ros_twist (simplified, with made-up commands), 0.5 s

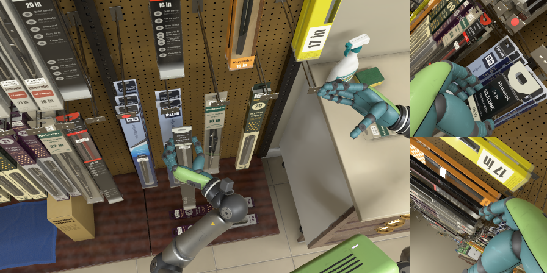R 419 -119 1486, -23 96 17, 97 21 10, 96, tips 15 -12 123, 21 106 124, 4 106 125, -13 107 122, -28 104 102. L 530 209 1238, 100 -7 -4, -7 -100 0, 45, tips 15 -17 124, 21 -76 126, 4 -77 125, -12 -77 121, -27 -75 109. Camera 54 269 2260, 42 -11 -90, -21 -98 2

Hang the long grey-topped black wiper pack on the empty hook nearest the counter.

right_twist: {linear: {x: 0.000, y: 0.000, z: 0.000}, angular: {x: 0.00, y: 0.00, z: 0.00}}
right_gripper: {position: 0.096}
right_thumb: {thumb_x: 0.000, thumb_y: 0.000, thumb_z: 0.000}
right_index: {index_x: 0.000, index_y: 0.000, index_z: 0.000}
right_middle: {middle_x: 0.000, middle_y: 0.000, middle_z: 0.000}
right_ring: {ring_x: 0.000, ring_y: 0.000, ring_z: 0.000}
right_little: {little_x: 0.000, little_y: 0.000, little_z: 0.000}
left_twist: {linear: {x: 0.001, y: -0.230, z: -0.012}, angular: {x: 0.02, y: 0.02, z: -0.15}}
left_gripper: {position: 0.030}
left_thumb: {thumb_x: 0.000, thumb_y: 0.000, thumb_z: 0.000}
left_index: {index_x: 0.000, index_y: 0.000, index_z: 0.000}
left_middle: {middle_x: 0.000, middle_y: 0.000, middle_z: 0.000}
left_ring: {ring_x: 0.000, ring_y: 0.000, ring_z: 0.000}
left_little: {little_x: 0.000, little_y: 0.000, little_z: 0.000}
